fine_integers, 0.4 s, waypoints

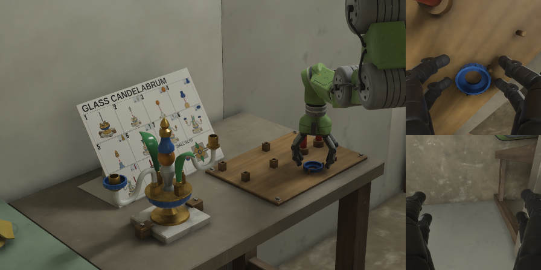R 390 -425 975, 0 0 -100, 6 100 0, 126, tips 18 -74 147, 18 74 147, -18 74 147, -18 -74 147. L 395 -15 814, 0 1 -100, -85 -53 0, 65, tips 19 41 147, 18 -40 147, -18 -41 146, -18 41 147. Base. Camera -709 1431 1692, 68 -62 -40, -68 -73 -3
38967,-42497,97461,-890,-31383,-61,12610,1842,-7385,14667,1842,7370,14671,-1842,7370,14671,-1842,-7367,14673,39538,-1499,81403,-27435,15261,104,6537,1882,4092,14687,1842,-4045,14697,-1842,-4055,14623,-1842,4082,14651,0,0,0

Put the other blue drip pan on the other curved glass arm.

38936,-42478,97478,-889,-31383,-65,12610,1842,-7381,14669,1842,7362,14675,-1842,7362,14675,-1842,-7362,14675,39529,-1461,80830,-27428,15271,28,6528,1882,4058,14688,1842,-4074,14699,-1842,-4086,14626,-1842,4055,14646,1,13,4
